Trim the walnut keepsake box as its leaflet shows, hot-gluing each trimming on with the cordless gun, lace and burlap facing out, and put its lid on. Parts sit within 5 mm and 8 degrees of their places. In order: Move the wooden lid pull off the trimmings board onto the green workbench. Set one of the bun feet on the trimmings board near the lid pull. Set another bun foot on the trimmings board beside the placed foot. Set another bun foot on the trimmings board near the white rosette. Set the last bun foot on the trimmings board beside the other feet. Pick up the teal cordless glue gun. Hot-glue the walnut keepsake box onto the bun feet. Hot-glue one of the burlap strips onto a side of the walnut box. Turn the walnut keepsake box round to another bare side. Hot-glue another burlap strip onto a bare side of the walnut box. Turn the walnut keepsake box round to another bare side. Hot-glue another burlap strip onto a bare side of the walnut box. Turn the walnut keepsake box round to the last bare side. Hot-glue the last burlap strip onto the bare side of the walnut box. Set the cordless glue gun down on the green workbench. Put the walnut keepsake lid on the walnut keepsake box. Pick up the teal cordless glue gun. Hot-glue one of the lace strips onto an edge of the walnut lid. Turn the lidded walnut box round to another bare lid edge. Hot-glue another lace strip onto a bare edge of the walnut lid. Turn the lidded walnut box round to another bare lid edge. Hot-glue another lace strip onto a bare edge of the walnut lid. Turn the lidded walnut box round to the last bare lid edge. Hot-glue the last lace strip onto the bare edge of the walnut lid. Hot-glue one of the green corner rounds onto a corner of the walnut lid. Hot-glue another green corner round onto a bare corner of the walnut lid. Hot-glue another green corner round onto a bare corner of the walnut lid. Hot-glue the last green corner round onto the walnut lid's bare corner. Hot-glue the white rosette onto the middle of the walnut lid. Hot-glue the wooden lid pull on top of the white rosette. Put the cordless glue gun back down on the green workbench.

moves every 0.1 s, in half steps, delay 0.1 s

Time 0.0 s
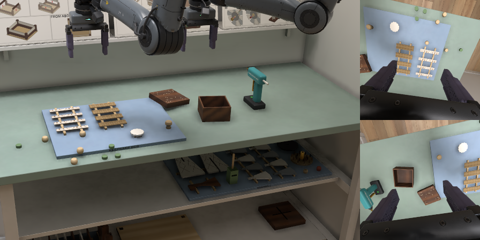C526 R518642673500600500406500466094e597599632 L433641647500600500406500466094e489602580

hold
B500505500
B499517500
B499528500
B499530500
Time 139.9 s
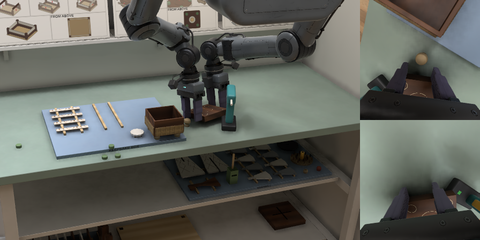C526 R541706698515598487561480423050e590625644 L517706673511598483439520577050e473607629

R492484494 L508482506e490490504
R490472494 L505470504
R487460490 L503458503
R479450483 L496446494e458480502
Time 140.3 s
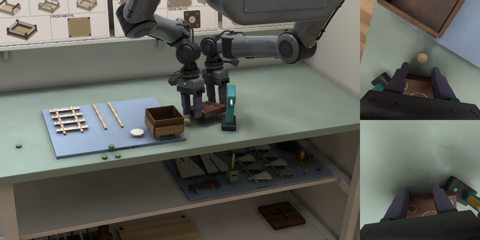C526 R540700698515598487561480423050e590626641 L516700673510598483439520577050e469605629

R472444473 L486440486e442468504
R466438468 L480436481e436460504
R463436465 L477434477e435454501
R460442462499502502500 L476438475502502496500e435450499
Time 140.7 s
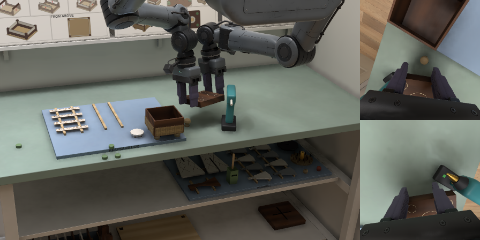C526 R535687693515598487561481423050e588627635 L511687667510598484439519577050e456597630

R458452456500506504500 L470448472504504500500e438448498
R455468447505510509500 L462466467507510503500e442448493
R450484438509514510500 L455482462510516506500e446448490
R448496433510518513500 L450492460512518507500e449450487
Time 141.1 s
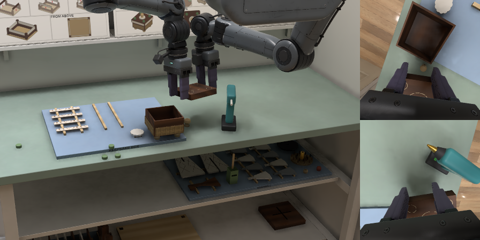C526 R527680682510599491556487418050e587629627 L501680659505599487444513582050e442586628

R446500432510520513500 L448496459512520507500e453464478
R444500431510520513500 L448498459511520509500
R443502433511520515500 L450498460513520510500
R445502434511520515500 L452498460514520508500
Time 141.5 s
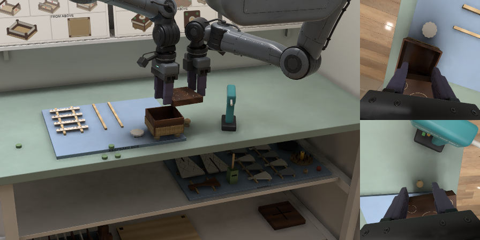C526 R516681669501600498543498410050e592631621 L488679649495600495456502590050e432580621

R448500437510518513500 L455498462512518507500
R457500452509514510500 L467498471510514506500
R468500467505508509500 L483498484507510503500
R483498484501504507500 L498498495
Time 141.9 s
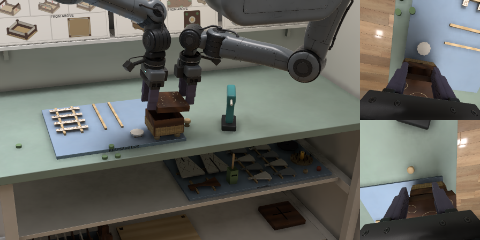C526 R509682658495600505534506406050e595632621 L478679642489599503466494594050e425578613

R488496493500502504500
L509498504501502498500
hold
R492498499 L509500504
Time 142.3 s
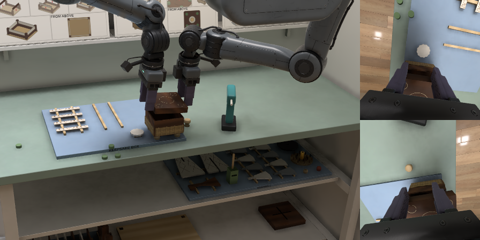C526 R509682658494600505533507406050e595632621 L478679641488599503467493594050e425578612

R492502499 L509504504
R493506497502502501500 L511510505502502496500
R494512498 L511520505502504494500
R494518498502502501500 L510524506
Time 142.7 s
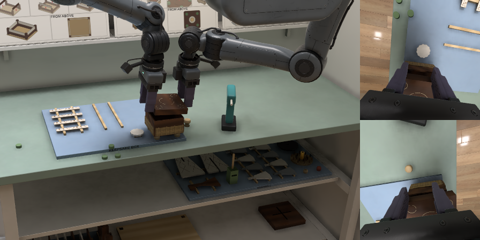C526 R509684658495600506532507406050e596632622 L478682642489599504468493594050e425579611

R492518499 L509522504504502495500
R491514501 L508516506
R487508499 L507510505
R485502500 L504504506e502496505
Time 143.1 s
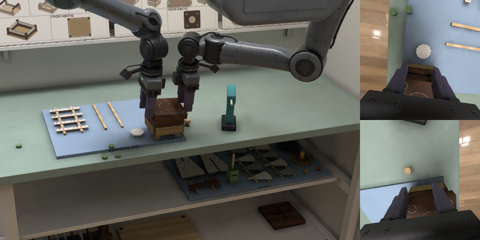C526 R509688658496600507532508406050e596631623 L478686642490599505468492594050e425581610

R484498502 L501500507
R484498502 L501500509
R485498500498500499500 L503502508500502496500
R487498501497500497500 L504504506499500493500
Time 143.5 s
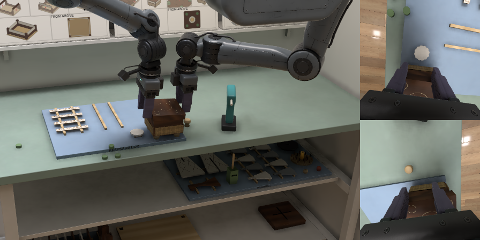C526 R507688659497600506532507406050e594631624 L476687643491599504468493595050e425580610

R487498501497500497500 L506504507498500490500
R487500499497500497500 L507506505498502490500
R490502498495500496500 L508508506498500490500
R490502498495500496500 L509508504498500490500
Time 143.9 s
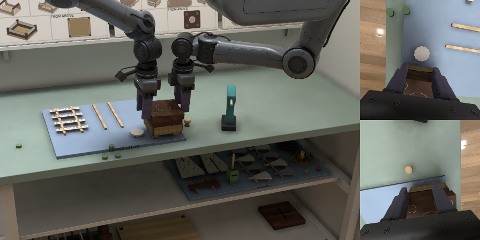C526 R506689659502600504532503405050e590630625 L475688643496600501468497595050e424580609

R490502498497500497500 L509508504499500491500
R492504499 L511508505
R493506497 L511510505
R494508498 L514510504502502496500
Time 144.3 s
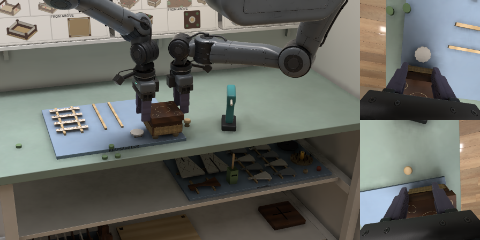C526 R506690659504600502533501405050e588629625 L475691643499600500467499594050e424581608

R494506498 L514506504
R494504498 L514504504
hold
L514502504
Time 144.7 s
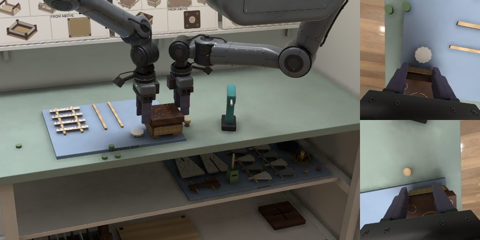C526 R507691659504600502533501405050e588630625 L476692643499600501467499595050e425582608

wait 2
R496500498 L510500502
R500500500 L506500500
R507496503 L499498497
R516492504 L491492496
R519478506 L483476495
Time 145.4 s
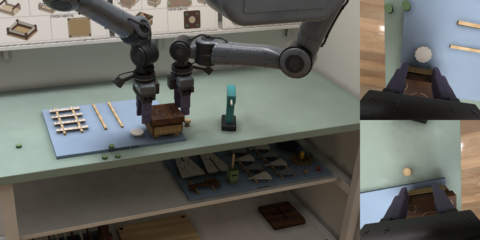C526 R508691660503600502533501405050e590630624 L475692643500600501468499595050e423581606

R517464507 L483462495
R511454505 L486454496
R507452503 L493454497
R504466502 L496466498
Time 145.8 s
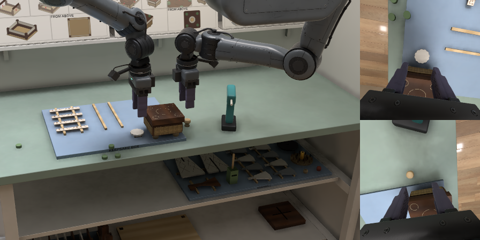C526 R511682661503600502532501405050e592631623 L472683642500600501468499595050e420576603

R500484500 L498484499
R500494500 L500494500
hold
hold
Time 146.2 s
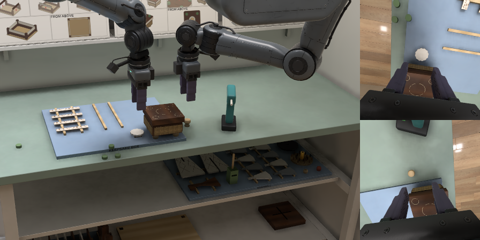C526 R511679661503600502532501405050e592631622 L472679642500600501468499595050e419574603

hold
R514498493505504504520 L487496505496496494478
R530496486512510514500 L470492514495492487500
R552492478520514526500 L444492520494490482500e481476468
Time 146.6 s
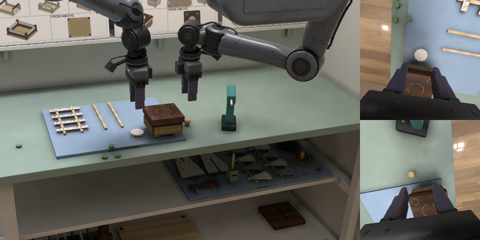C526 R514678659499600507529507405050e598632621 L469678643505600499465503594049e418573601

R572484474526518537500 L421494523496490479500e478472460
R584482476523516544500 L410502519501492483500e481480457
R586482482518514546500e691452525 L407512511506496492500e485486459
R591486495513512553500e686430506 L401526504507500499500
